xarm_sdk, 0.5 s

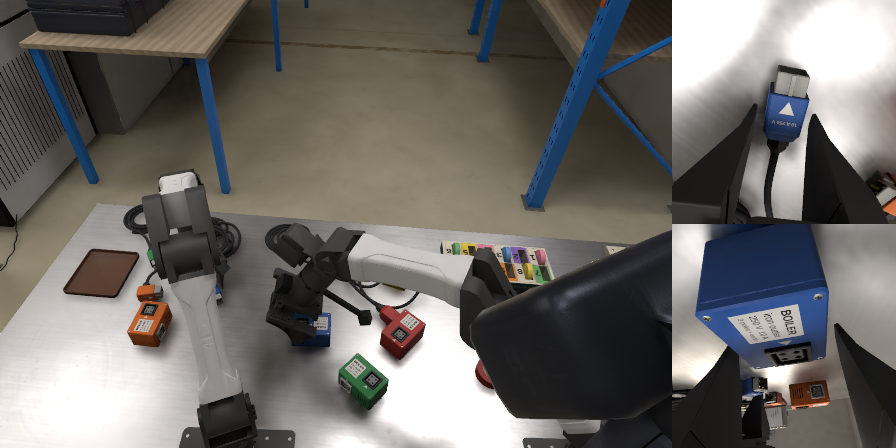R 293 209 38, 1 50 -87, -100 1 0, 75. L 390 413 25, -11 -6 -99, -53 85 1, 41. Camera -239 135 817, 73 1 -68, 2 -100 2
right.set_servo_cartesian([292.8, 209.1, 38.0, -179.9, 29.9, -90.4])
right.set_gripper_position(849)
left.set_servo_cartesian([390.4, 413.5, 25.0, 179.5, -7.4, -148.1])
left.set_gripper_position(463)

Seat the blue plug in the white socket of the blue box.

right.set_servo_cartesian([293.4, 210.5, 30.3, -179.9, 29.9, -90.4])
left.set_servo_cartesian([389.8, 413.5, 18.5, 179.6, -7.2, -148.0])
